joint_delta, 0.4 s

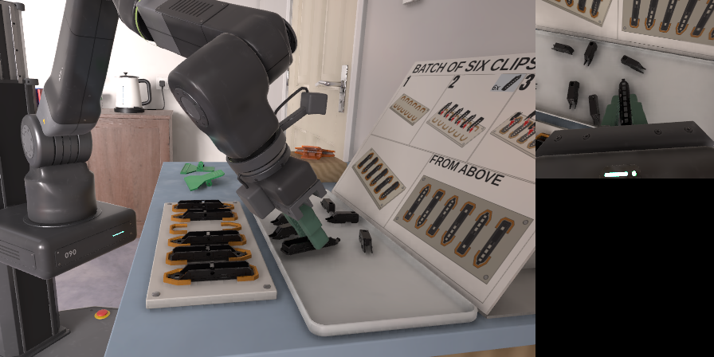R joints 17 50 53 38 69 -85, 722 -121 28, 33 49 -80, 83 -56 0, 18. Torso joints 289. Camera 867 -558 214, -42 87 -24, 89 44 4

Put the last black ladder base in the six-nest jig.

R516422592501468521482
